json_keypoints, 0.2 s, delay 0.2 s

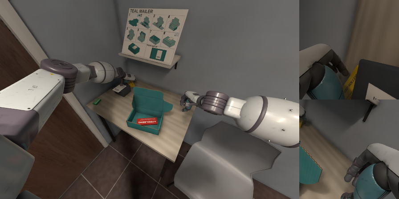R 690 -55 941, 14 18 -97, 96 23 18, 26, tips 21 35 153, 30 81 155, 6 81 154. L 999 495 815, 40 37 -84, -69 72 -1, 51, tips 21 -9 153, 21 -107 155, 9 -55 93. Base. Head 18 44. Camera 204 25 1426, 69 22 -69, 30 -95 0
{"right": {"points": [674.0, -76.4, 1057.7, 668.4, -60.2, 936.8, 712.2, -49.8, 944.8], "thumb": [21.2, 34.9, 153.0], "index": [30.1, 81.0, 154.8], "middle": [5.7, 81.0, 154.5]}, "left": {"points": [950.5, 450.8, 915.5, 974.2, 520.7, 814.4, 1023.0, 469.4, 815.2], "thumb": [21.4, -9.4, 153.3], "index": [21.3, -106.6, 154.9], "middle": [8.7, -54.7, 93.3]}, "base": [0.0, 0.0, 0.000], "head": [0.306, 0.764]}

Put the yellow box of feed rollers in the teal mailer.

{"right": {"points": [673.9, -76.4, 1057.7, 668.6, -60.1, 936.8, 712.0, -49.9, 944.7], "thumb": [21.4, 35.3, 152.8], "index": [30.1, 81.1, 154.8], "middle": [5.7, 81.6, 154.5]}, "left": {"points": [956.1, 449.4, 912.2, 979.7, 519.4, 811.2, 1028.9, 467.8, 812.1], "thumb": [21.7, -9.0, 153.3], "index": [21.3, -106.8, 154.9], "middle": [8.7, -54.0, 92.6]}, "base": [0.0, 0.1, 0.000]}
